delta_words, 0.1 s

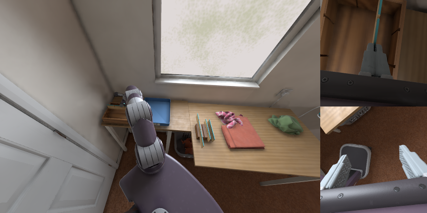R 437 510 -98, 17 92 35, 87 2 -49, 94. L -351 733 634, -59 81 5, 9 0 100, 3. Base. Head 47 50. Camera 843, 0 76 65, 100 0 0

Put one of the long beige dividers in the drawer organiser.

R right 0 L right 1 down 11 away 1 close 3 B500500500
